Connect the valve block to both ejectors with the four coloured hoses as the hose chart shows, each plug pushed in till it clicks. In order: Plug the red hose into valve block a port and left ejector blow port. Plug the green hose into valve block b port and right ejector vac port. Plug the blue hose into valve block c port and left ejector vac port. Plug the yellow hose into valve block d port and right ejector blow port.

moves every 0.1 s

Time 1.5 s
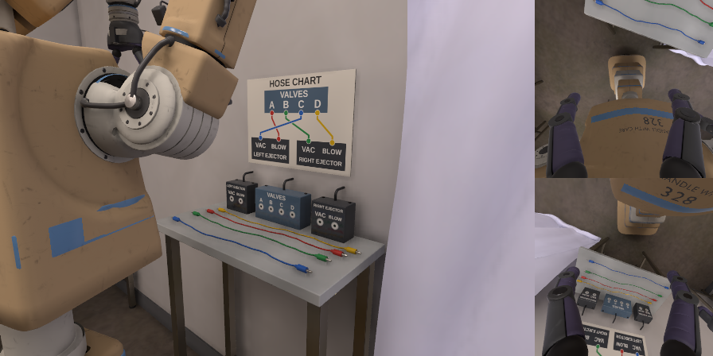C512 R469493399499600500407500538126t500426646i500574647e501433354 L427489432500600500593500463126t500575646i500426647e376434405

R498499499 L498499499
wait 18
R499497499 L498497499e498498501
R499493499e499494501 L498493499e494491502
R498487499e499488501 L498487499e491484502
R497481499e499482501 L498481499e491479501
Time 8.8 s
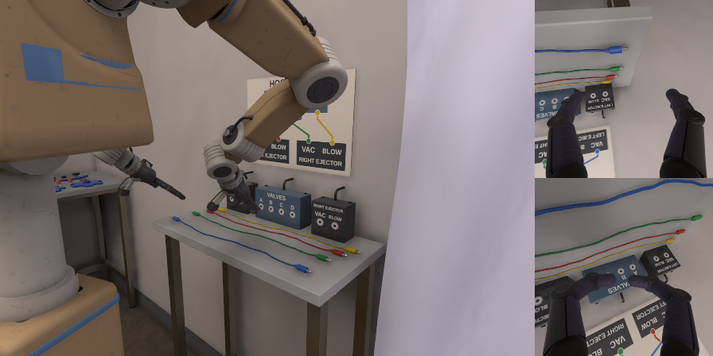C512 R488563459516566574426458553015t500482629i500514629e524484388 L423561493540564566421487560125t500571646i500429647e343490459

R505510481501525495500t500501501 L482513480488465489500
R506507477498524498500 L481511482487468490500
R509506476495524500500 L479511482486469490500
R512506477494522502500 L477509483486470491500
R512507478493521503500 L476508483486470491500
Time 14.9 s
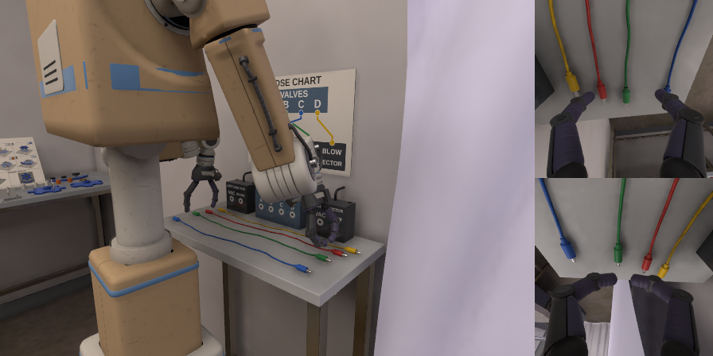C512 R542579425527593476566500575017t500483630i500517631e511523373 L447579509486599503434493426091t500554647i500447648e396528475

L503499505t500494499i500506499
L504500505503500500500t500493500i500508499
L504501505503501500500t500492497i500509497
L503503505503501500500t500492496i500507497
L503504505503500500500t500493494i500506493
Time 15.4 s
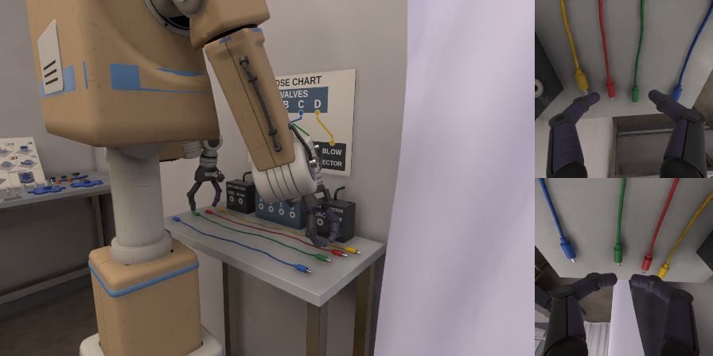C512 R542579425527593476566500575017t500483630i500517631e511523373 L449580512485599508433496426069t500543644i500458645e397527477

L503504505503500500500t500494492i500505493
L503504505503500500500t500493490i500510487
L503506505503500500500t500490493i500504499
L503506505t500489499i500514498
L501503503501500499500t500501502i500503496
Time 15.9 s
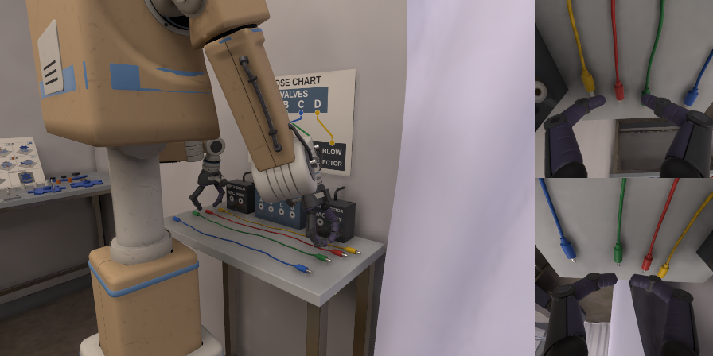C512 R542579425527593476566500575017t500483630i500517631e511523373 L451583515484598512433499425046t500530633i500468637e397527480

L501499500501500499500t500505500i500501494
Lt500505496
Lt500498495i500498499
L499499499
hold
hold
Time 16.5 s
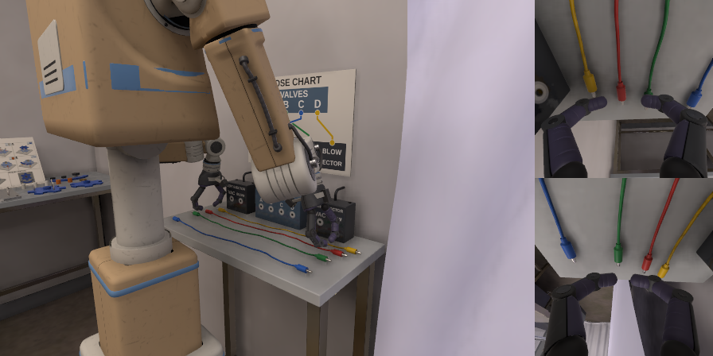C512 R542579425527593476566500575017t500483630i500517631e511523373 L451583516485598513433500425044t500531630i500470631e397527480

L499498498
hold
hold
hold
R508506509 L500500501497499497500t500486500i500512500
R515513519500501500500 L501501503495498495500
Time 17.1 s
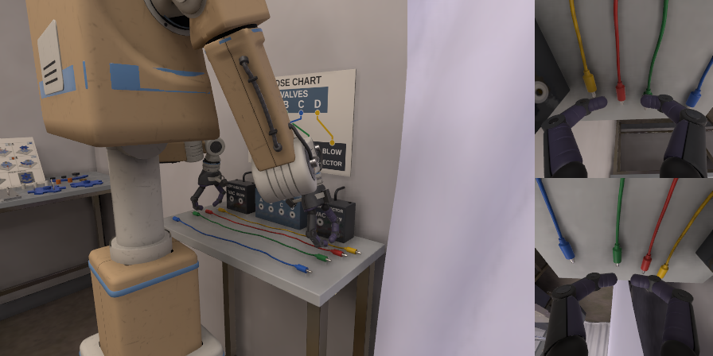C512 R543580427527593476566500575017t500483630i500517631e512522375 L451583516487598511434500425040t500528630i500472631e397527479

R515512519 L500502503496498495500t500488500i500513500
R510508514 L500502502497499496500t500501499i500503498
R504507506 L499504500t500497497i500511494
R501508501 L499506499t500502500i500502500
R500508498 L499507499t500498501
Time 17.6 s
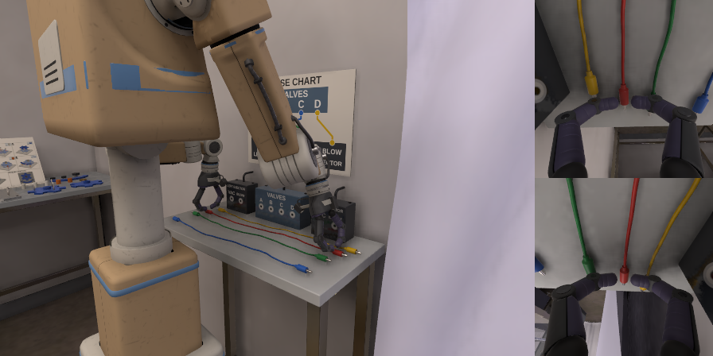C512 R548586433527593475567501574017t500483630i500517631e513519383 L451586517492599506435500424014t500517629i500487628e399528476

R500505499 L500506499t500499500i500503500
R500505499 L500505499t500491496i500513493
R499504499 L499504499t500499501i500499501
R499504499 L499504500
R499503500 L499505499i500494504
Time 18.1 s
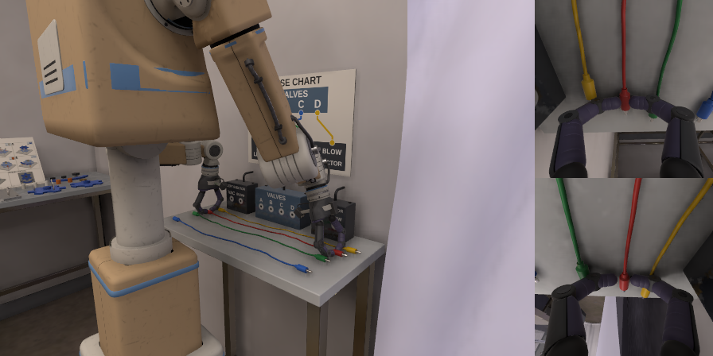C512 R548589433527593476567500574016t500483630i500516630e513519383 L451589517492599506435500424011t500515629i500487629e399527476

L499503500t500501502i500495502
hold
R499502499 Lt500502502i500495502
hold
Rt500499502 Lt500502503i500496503
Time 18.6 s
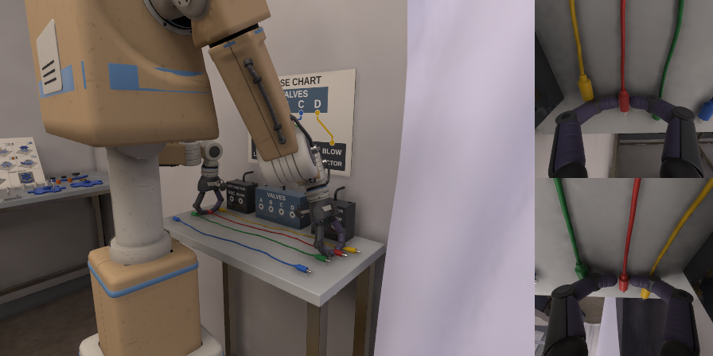C512 R548589433527593476567500574016t500484629i500516630e513519384 L451589517492599506435500424014t500515629i500485630e399527476

Ri500501502 Lt500502503i500496503
hold
Lt500503503i500496503
Rt500503502i500497502 Lt500497502i500502502
R499501499t500504501i500496501 L499500499t500496501i500504501
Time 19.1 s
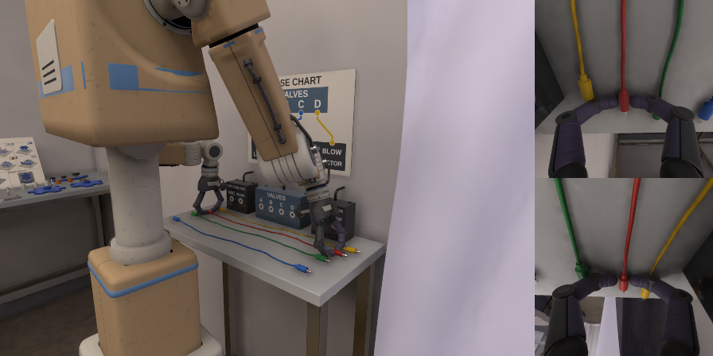C512 R548589433527593476567500574013t500485629i500515630e513519384 L452589517492599506435500424012t500514630i500485630e399527476

R499500499i500496501 L499499499
R499499498t500500501i500498500 L499499499t500501500i500501500
Rt500500499i500497499 Lt500500499i500503498
Rt500503498i500494497 Lt500497497i500506496
Rt500505498i500491496 Lt500496497i500507496
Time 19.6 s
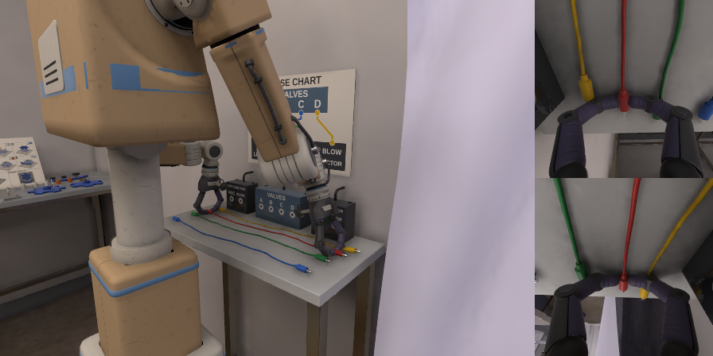C512 R548589433527593476567500575009t500487629i500512630e513519383 L451589517492599506435500424009t500513629i500487630e399528476

Rt500504498i500493497 L499498499
R499499499t500502499i500496498 Lt500496498i500507497
Ri500497499
hold
hold
L500498500
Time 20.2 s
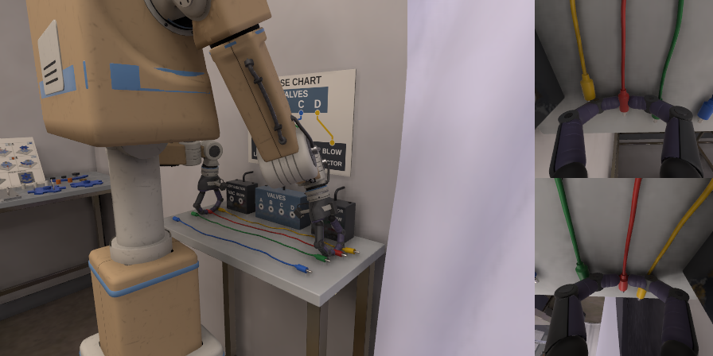C512 R548589433527593476567500574009t500487629i500512630e513519383 L451589517492599506435500424008t500513629i500488630e399528476

hold
hold
hold
R498495499501500500500i500495498 L500495499t500494497i500508496
R496490500502498500500t500503498i500494497 L500491498500501500500t500492496i500512494
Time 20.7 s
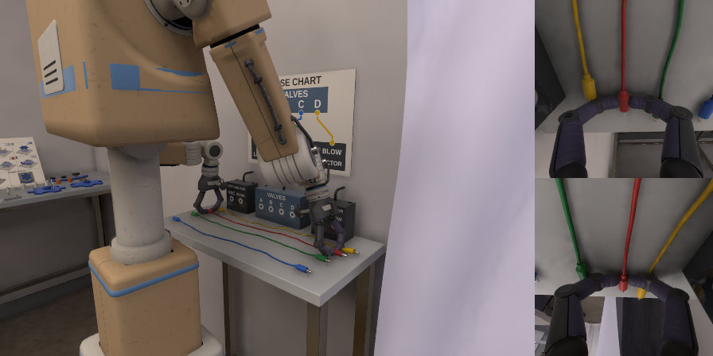C512 R548588433527593476567500575009t500487629i500512630e513519383 L452588517492599506435500424008t500513629i500488630e399527476

R491487503504493500500t500504498 L501487497500505499500
R484486507506489499500 L503486497500510499500t500492496i500513493
R475487511510483499500i500493496 L505486496500516499500
R470490515512479499500t500505498i500492496 L507488495500520499500
R467492518513477499500t500506497i500490495 L508491494499522498500
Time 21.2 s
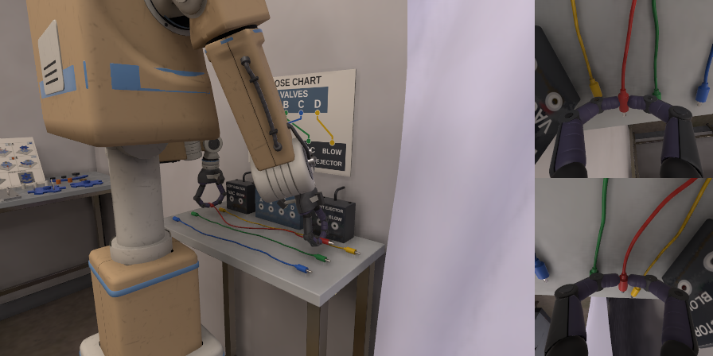C512 R538582438531595497547488587008t500487629i500512630e510523373 L454582515495600508420501440007t500512629i500488630e399528475

R467495521513477499500t500507497i500489495 L509493494499522498500
R467496524513478499500t500507496i500488493 L510494493500523498500
R467496526512479499500t500508495i500487492 L510494494500523498500
R468495529512480500500 L510494494500523498500
R468494532511480500500t500509495i500486492 L511494494500523498500
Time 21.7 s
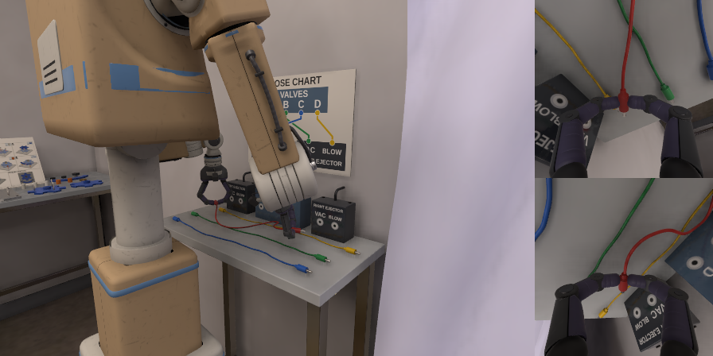C512 R521580452528591529510467594007t500488629i500512630e511524368 L460579513502600508403504478007t500512629i500488630e401528472

R469494535510480501500 L511494494499523498500
R470494536510481501500 L511494493499522498500
R470494537510482502500 L511494493500522497500
R470494536509481502500 L512494494500522497500
R471494536509480502500 L511496495499523497500
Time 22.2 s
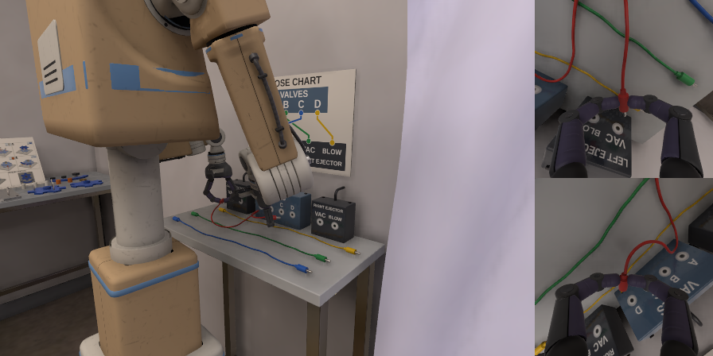C512 R504578472513585551480452585007t500488629i500512630e509523376 L466577510509599505402508519007t500512629i500488630e406527468

R472495535510479503500 L512497496499523497500
R474496534510477503500 L512498497499523497500
R477497532511476503500 L511499500500523497500
R484499527511478502500 L510501502500520498500
R492501522509481502500 L508502503500516498500
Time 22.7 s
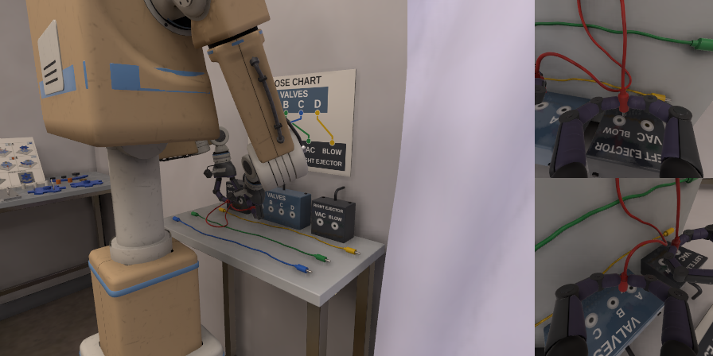C512 R491576490486574565452437561007t500488629i500512630e509520386 L472577509514599498418513556007t500512629i500488630e413526467

R499502516507485502500 L506501504500512498500
R502501510505490501500 L503500503500508499500
R503500503503495501500 L501499501
R501499500t500505497i500490495 L500499499500501500500
Rt500503499i500494498
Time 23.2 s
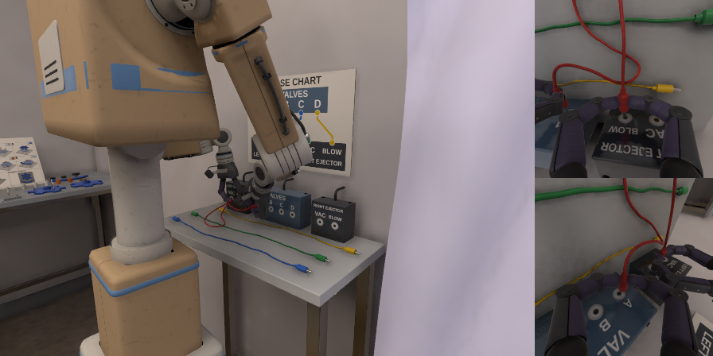C512 R491577495474569568445432548007t500488629i500512630e511516392 L474578511515599496426514566007t500512629i500488630e416525469

hold
Ri500494497
Rt500504498
R500498498
R500497498 L499498499
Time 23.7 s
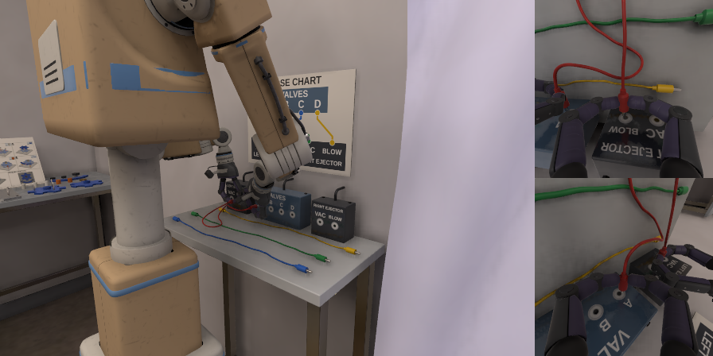C512 R491577495474569568445432548008t500487630i500512631e511516392 L474578511515599496426514566007t500512629i500488630e416525469

hold
hold
hold
R501501498 L501500501
R503503498 L502502503
R503502499
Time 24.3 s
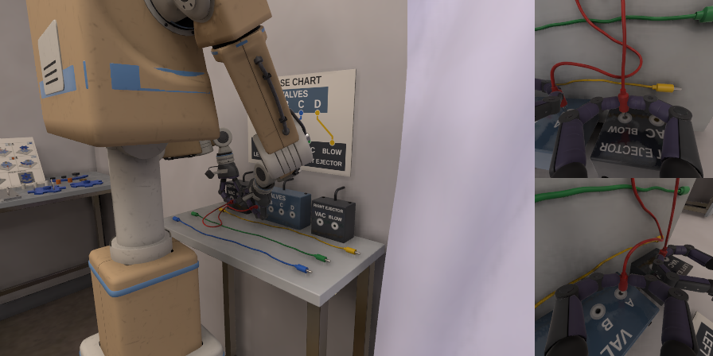C512 R492578494474569568445432548008t500487630i500512631e511516392 L475578512515599496426514566007t500512629i500488630e416525470

R502500501
R502499501 L501499500
R501499502 L502500500
R501499502 L502501501
R501499502 L502500501
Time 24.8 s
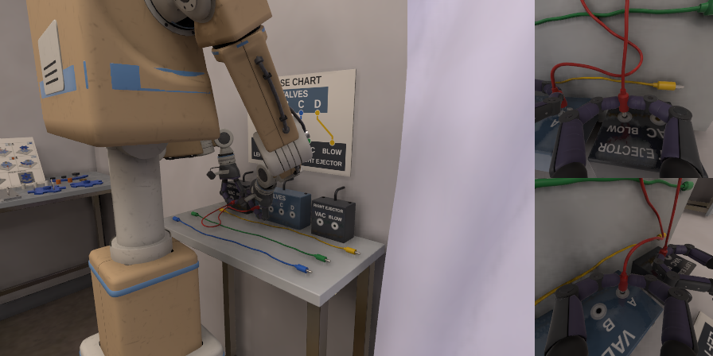C512 R493579496474569568445432548008t500487630i500512631e511515394 L476579512515599496426514566007t500512629i500488630e416524471

R502498502 L502499502
R503498502 L503497503
Ri500493496
Rt500506497i500491495
Ri500490495
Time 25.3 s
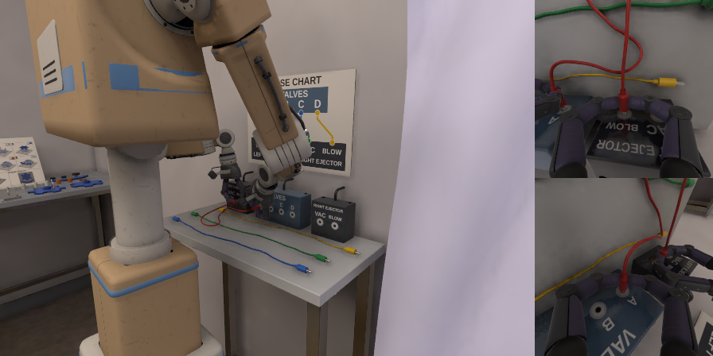C512 R493579497474569568445432548008t500487630i500512630e511514395 L477579513515599496426514566007t500512629i500488630e417524473

Rt500507496i500489494
R501498501t500510494i500485491 Lt500490494i500516491
R502498502t500515491i500477485 L501499501t500485490i500523484
R504498503t500517489i500474482 L503500503t500484489i500525483
R506498505i500474481 L505499505t500483489
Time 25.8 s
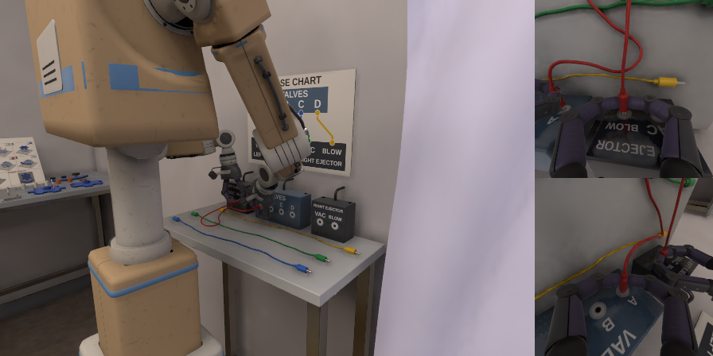C512 R494579497474569568445432548006t500488629i500511630e511513396 L477580514515599496426514566006t500511629i500489629e417524474

R508497507 L507498507i500525483
R508497508 L507498507
R509497509 L507498508
R509497508 L507498507
L507498507
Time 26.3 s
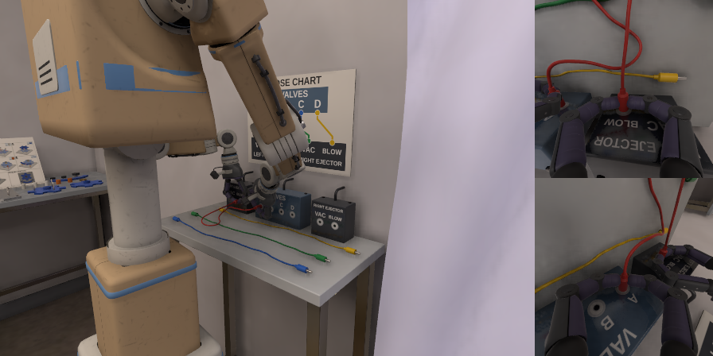C512 R495579499474569568445432548006t500488629i500511630e511511400 L478579515515599496426514566006t500511629i500488630e419523476

hold
hold
hold
R503498502t500513492i500480487 L502498502t500488492i500520487
R501498500t500504498i500492497 L501499500t500496498i500508497
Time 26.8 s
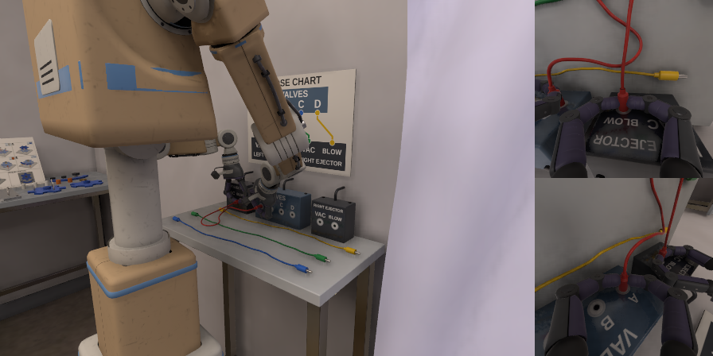C512 R495579499474569567445432548006t500488629i500511630e511511400 L478580516515599496426514566006t500511629i500488630e419523476

R500498499t500499500i500501500 L500499500t500501500i500500501
Rt500497500i500502500 L500498500t500503500i500498500
R501498499 L499497499
R501496498 L498496499
R501494493 L497493498
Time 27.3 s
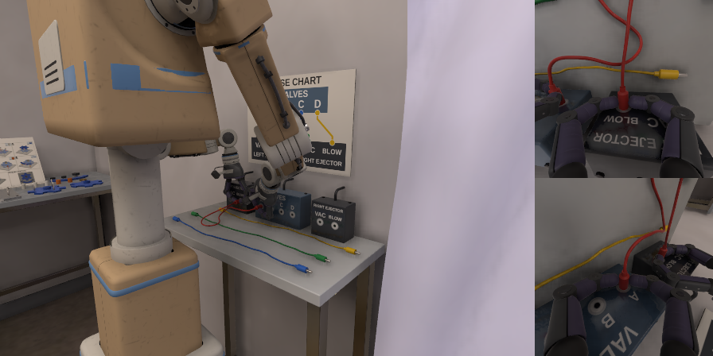C512 R496579499474569568445432548012t500485629i500514630e512512398 L479579516516599496426514566012t500514629i500485630e419523475

R503492489500502499500t500501500 L495490497501499500500
R506490483499506499500i500501500 L493488496502495501500
R510491477497510499500t500496500i500505500 L490486496502491501500t500504500i500496500
R514493471495516499500t500495501e505513468 L487488496504485502500t500505501
R516496467494520498500 L484493496505480502500
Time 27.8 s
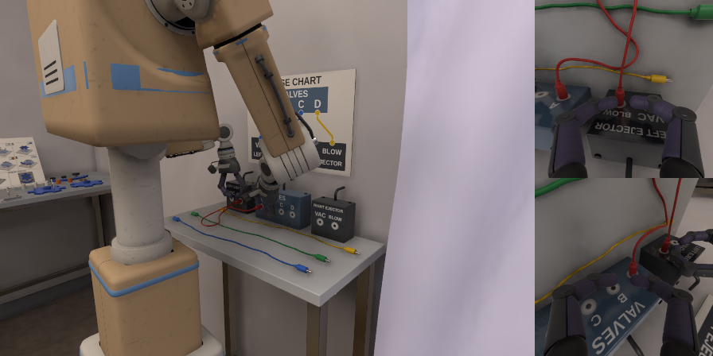C512 R501575490485572568451435558017t500483629i500517630e514518385 L474574515514599502418511556017t500517629i500483630e415525471

R516499465493523498500 L483498496506477502500i500498501
R517501465492525498500 L483500497505477502500
R517502465491525499500 L482502497505477503500
R517503465491525499500 L482503498505477503500
R518503465490524499500 L481504497505477502500
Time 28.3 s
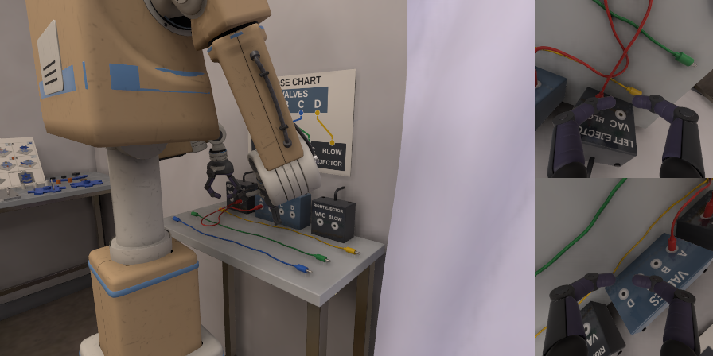C512 R510576471514581557480446582021t500481630i500519630e512523371 L465574514506598516402503519021t500519630i500481631e402527474

R519503464490523500500 L481503497505477502500
R520502463490522502500 L479503497505478502500
R521502463489522503500 L479504497504478502500
R522502463488520503500 L478504496504479502500
R522502463488519504500 L478503497504479502500
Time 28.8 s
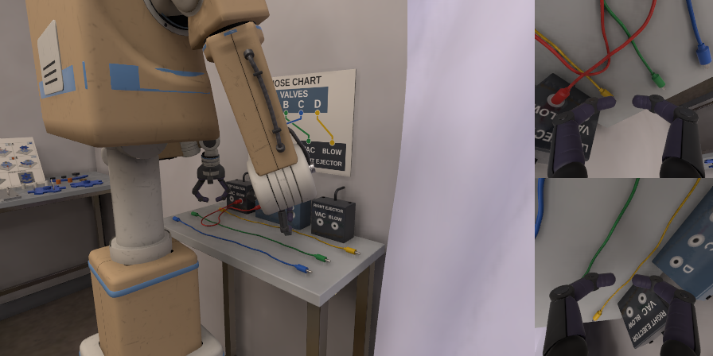C512 R522577452528591532516463591021t500481630i500519630e509525365 L454577513494597525402499479021t500519630i500481631e393527480

R523502462488519505500 L478504497503478502500
R523503462488519506500 L479505497503478502500
R522504464488518507500 L481506497503478502500
R521505466488518508500 L484506497504478502500
R518507471488518507500 L488507497504479502500
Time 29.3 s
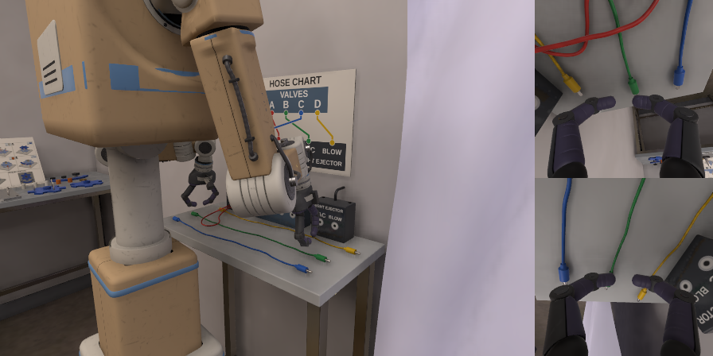C512 R534580432522597504549485586021t500481630i500519630e502527364 L444580511480595526419499442021t500519630i500481631e389526484

R512508479489517505500 L491507498503482501500
R507507488491513503500 L495506499502487501500
R503505494494509502500 L498504499501492501500
R501502497497505500500 L499501499501496500500
hold
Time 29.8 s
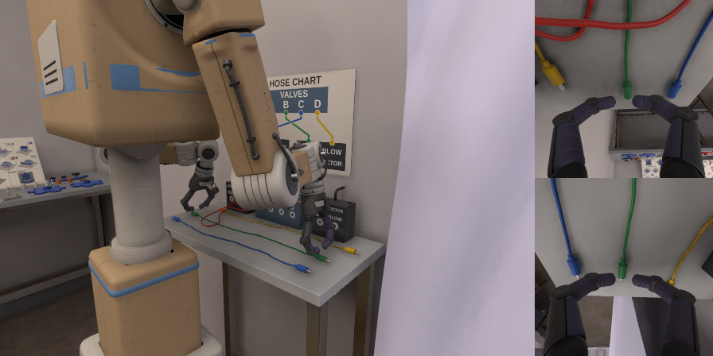C512 R537583426515598487567500575021t500481630i500519630e504526369 L441583511473593524433500426021t500519630i500481631e390526485

hold
hold
hold
hold
R499499500
R499500500
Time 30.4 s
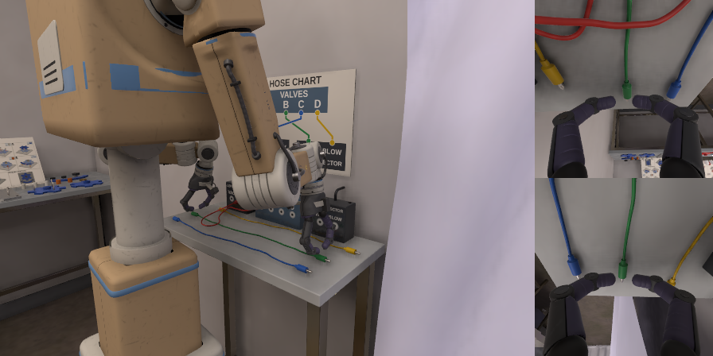C512 R537583425516598487567499574021t500481630i500519630e504526369 L441583511473593525433500426021t500519630i500481631e390526485

hold
hold
hold
R498503499500502501500 L498503498500498500500
R497508499500504502500 L496508497500496500500
R498510499 L496509497
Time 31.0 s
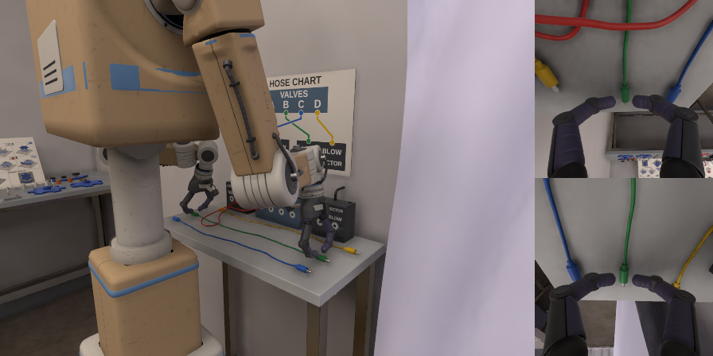C512 R537586425514598486569501572021t500481630i500519630e504526370 L440586511472593524435500424021t500519630i500481631e390526484

R499508499t500506500i500496500 L498508498t500494500i500505500
R499506499 L499506499
R499505499i500496501 L500504499i500505500
Rt500503500i500495500 L500502499t500497500i500505500
Rt500502500i500495500 Lt500498500i500503500
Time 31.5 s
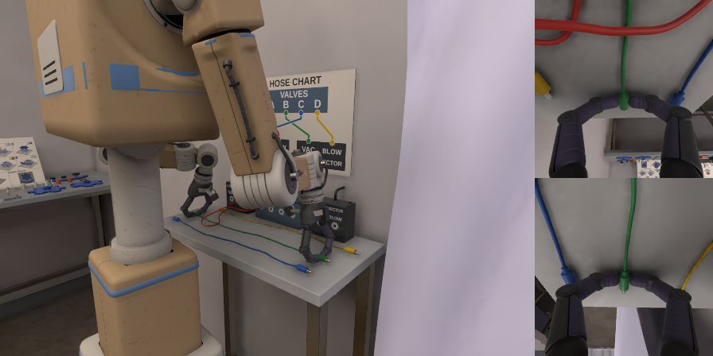C512 R537589425514598486569501572010t500487630i500514630e504526370 L440588511472593524436500424010t500513630i500487631e390526484

R500500499t500498500i500499500 Lt500501499i500503498
Rt500500498i500497498 Lt500499498i500505497
Rt500502498i500495497 Lt500497497i500508495
Rt500504498i500494497 Lt500497498i500505497
R499499499t500505498i500494497 Lt500498499i500503499
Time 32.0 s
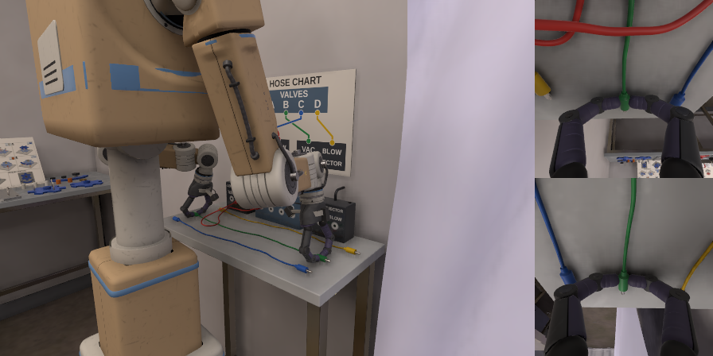C512 R537589425514598486569501572009t500487629i500512629e504526371 L440589510472593524435500424009t500514629i500489629e390526484

Lt500498500i500502500
Rt500502500i500496499
R499499499t500501500i500498500
hold
hold
R499495499t500502499i500496498 L500495499499501500500t500498499i500504498
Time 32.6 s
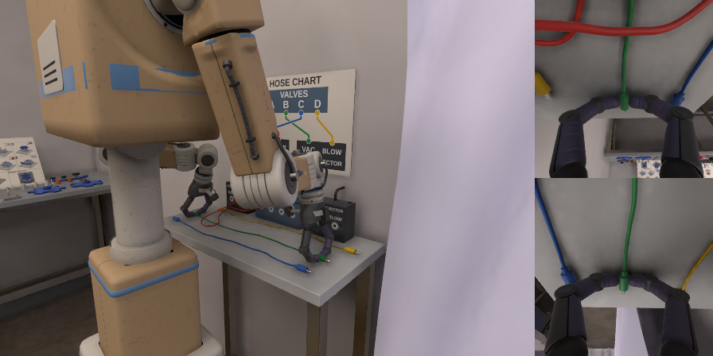C512 R537589425514598486569501572009t500487629i500513630e504526370 L440589510472593524435500424009t500514630i500488630e390526484

R499491500500499500500t500505498i500492496 L502489498499503500500t500497498i500505497
R499487502500494500500 L506485495500507500500
R499484504500489500500t500504499i500494498 L510483493500513500500t500496498i500506497
R498485508500482500500 L517483489499520500500i500505498
R497488511500477500500 L522484486498525500500
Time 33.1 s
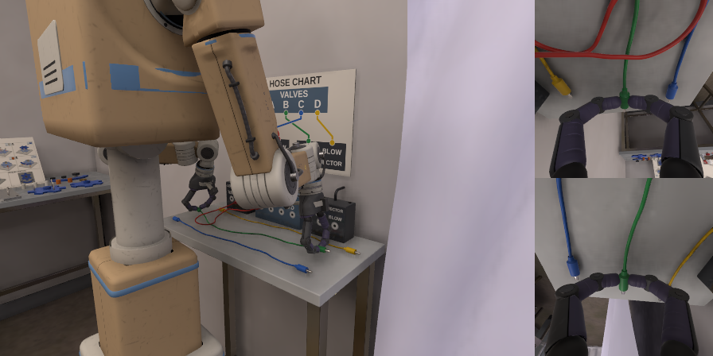C512 R536583428516598488557501582008t500487630i500512630e504526370 L445582508477594527422499437008t500513629i500489630e391526484

R496490513500474500500t500504498i500493497 L526487484498527500500t500496498i500506498
R497492514500474501500t500505497i500492495 L527489484498528500500t500495498i500507497
R497494515500474501500i500491495 L529491484498527500500t500494497i500509496
R497494516500474501500t500506496i500489494 L531492484498527500500t500493496i500510494
R496494516501474501500t500507496i500488494 L533493483499526500500t500492495i500512493
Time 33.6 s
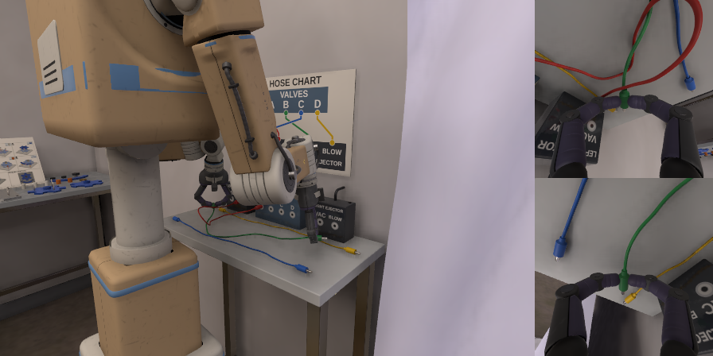C512 R535580435518598495518501598008t500487630i500512630e503525374 L459577501490594531403498477007t500513630i500489631e398526483

R497494516501475501500t500508495i500487492 L533494482500524501500i500513492
R497493517500475501500t500507496i500489494 L536495482500523501500
R496493517500474501500t500508496i500487493 L538497482500523502500t500490494i500514492
R497494517501474501500 L538498482501522502500
R497495516501475501500 L537498482502522502500
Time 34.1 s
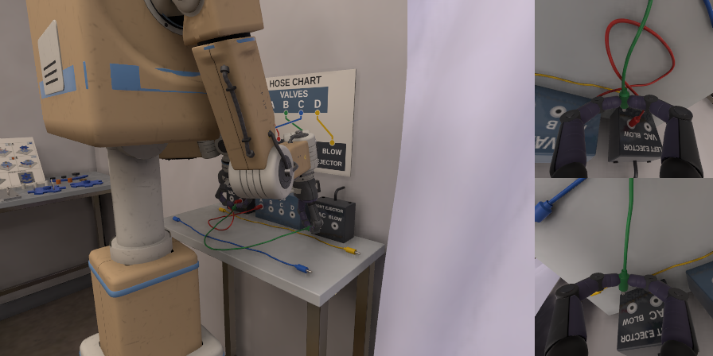C512 R533577445516599505467500594007t500488629i500512630e502524379 L480576491502594534403494524007t500513630i500489631e412524482

R499496517500475500500 L538499484503523503500
R501498516500475500500 L536501486503523503500
R503500515500478501500 L532502492502521503500
R504501513501481501500t500507496i500489494 L526503497501518502500
R504501510501487500500t500506497i500490495 L517503502500514501500
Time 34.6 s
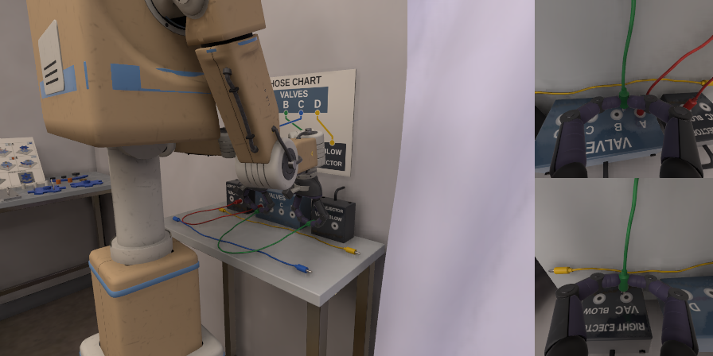C512 R534577454511599511432500573007t500488629i500512630e505521386 L499577486510593536420486558007t500512630i500488631e428517481

R503501505500492500500t500503498i500494497 L510503504500509500500
R502500502500496500500i500495497 L503501503500505500500t500492496i500513493
L500499501t500495497i500509495
Lt500496498i500507496
hold
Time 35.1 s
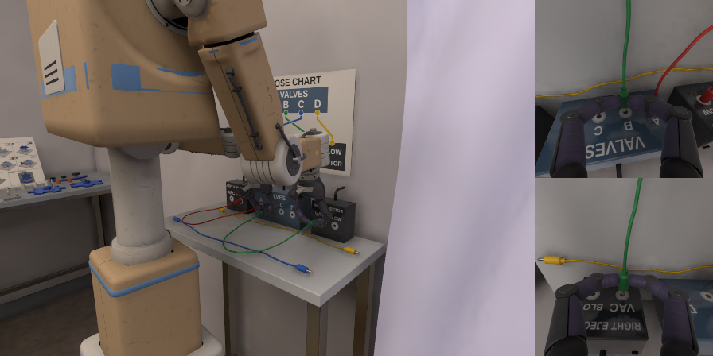C512 R536578456510599512426499567008t500487630i500512630e506520387 L502578487512593535426486565007t500512630i500489631e430516482

hold
Lt500496497
hold
hold
hold
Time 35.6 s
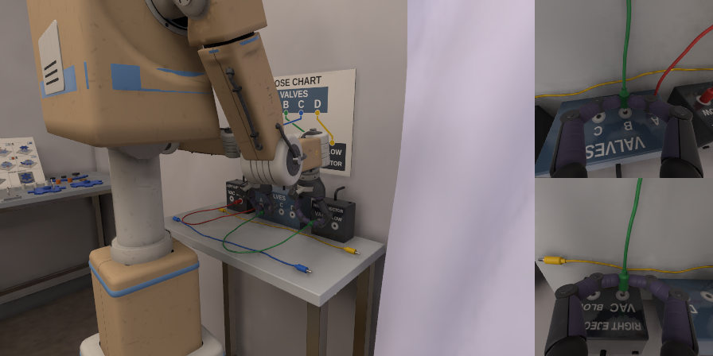C512 R536578455510599512426499567008t500487629i500512630e506520387 L502578488512593535426486565007t500513630i500489631e430516482

R500500500 L500499502500498500500
R501501502 L501499504500497500500
R502501502 L502499504
R502501502 L502500503
R501501502 L502500503
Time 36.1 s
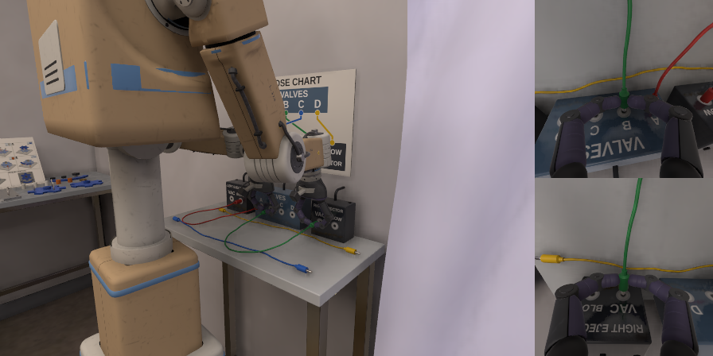C512 R537579457510599512426500568008t500487629i500512630e508519388 L503579489511593535424486563007t500513630i500489631e431515482

R501499503 L502499502
R502498503 L502498503
R502498503 L501497503
R501498502 L501497503i500508496
Ri500493497 Lt500495497i500509495
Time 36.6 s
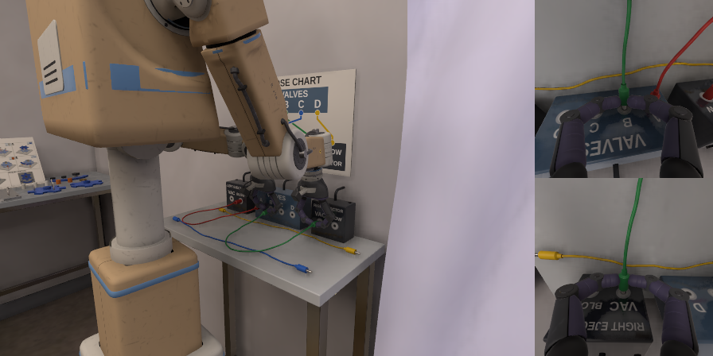C512 R538579458510599512426500567008t500487629i500512630e509518389 L504578490511593535424486563007t500512630i500489631e432514483

Rt500504498i500492496 Lt500494496i500510494
Rt500505497i500491495 Lt500493496i500512494
Rt500506497i500489494 Lt500492495i500513492
Rt500507497i500488494 Lt500491495i500514492
Rt500508496i500487493
Rt500509495i500485492 L498499500t500490494i500517490
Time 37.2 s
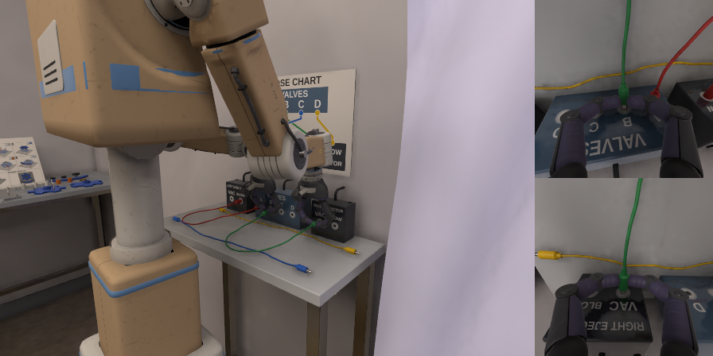C512 R538579458510599512426500567007t500488629i500512630e509518389 L504578491511593535424486563007t500512630i500489631e432514483

R501499502t500514491i500478485 L496499498t500485489i500524482
R502500503t500516489i500476482 L494500495t500484489i500525481
R504499505t500517489i500475482 L495500495t500487492i500521486
R506498507 L497499497t500491494i500516490
R506498508t500516490i500475483 L497499497i500515491
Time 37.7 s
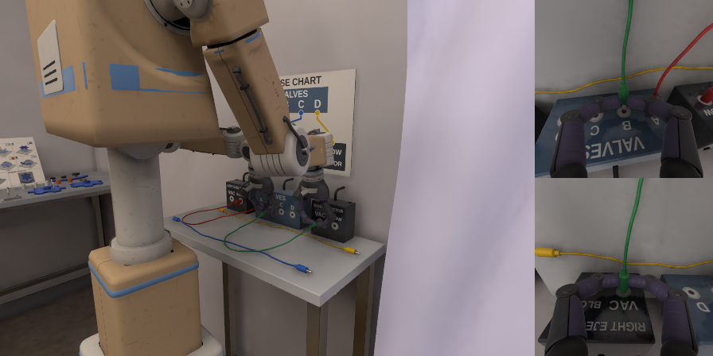C512 R539580459510599512426500567006t500489629i500511629e511517391 L502579489511593535424486563007t500512630i500489631e431515482

R506497509 L495499495t500491494
R506497508 L496499497
hold
hold
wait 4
L500500501
